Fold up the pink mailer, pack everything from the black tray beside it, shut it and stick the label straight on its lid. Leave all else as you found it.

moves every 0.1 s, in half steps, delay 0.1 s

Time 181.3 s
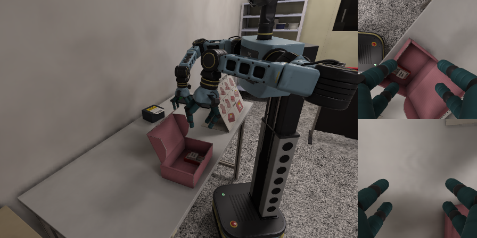C529 R504631526498600495585500447074t518454631i519545631m481545631r481455631e539555597 L520590409479598498404479480052t519534631i519466631m481466631r481534631e592543364

R484494560
hold
hold
R502500500502500500500
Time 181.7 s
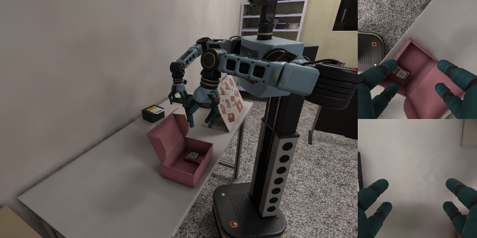C529 R499629543500600499584499445076t518454631i519546631m481546631r481454631e545554602 L520590409479598498404479480052t519534631i519466631m481466631r481534631e592543364

hold
hold
B500499500
B496493500
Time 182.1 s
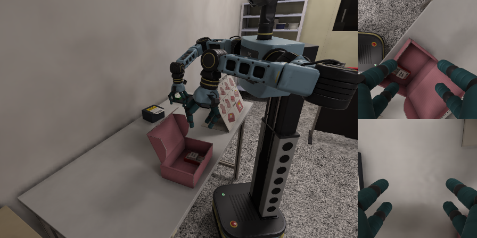C529 R499629543500600500584500445076t518454631i519546631m481546631r481454631e545554602 L520590409480598498404480480052t519534631i519466631m481466631r481534631e592543364

B489483500
B481470500
B474459500
B469452500
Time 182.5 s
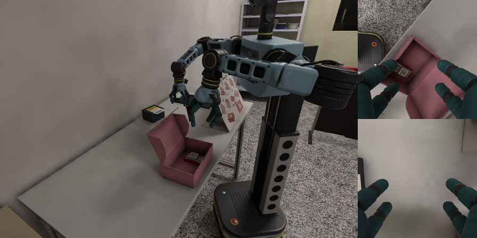C529 R501629546500600500584500445076t518454631i519546631m481546631r481454631e548554609 L522590412480598499404480480052t519534631i519466631m481466631r481534631e596543370

B467448500
B468449501
B470453501
B475461500
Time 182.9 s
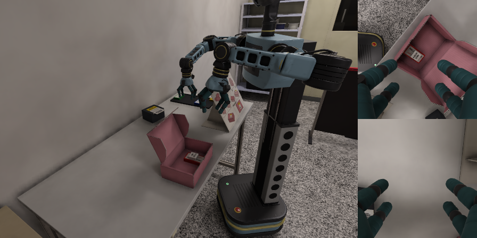C529 R514629572500600499584500445076t518454631i519546631m481546631r481454631e559554630 L535589438479598498404479480052t519534631i519466631m481466631r481534631e607543392

B482471500
B490484500
hold
hold
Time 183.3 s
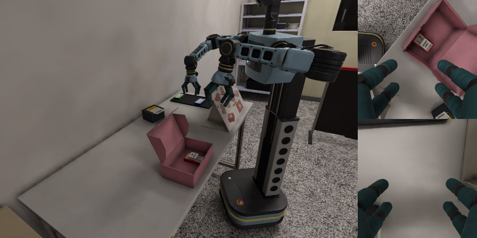C529 R521629586500600499584500446076t518454631i519546631m481546631r481454631e565554643 L542589452479598497404479480052t519534631i519466631m481466631r481534631e614543406

hold
R502498500
hold
hold
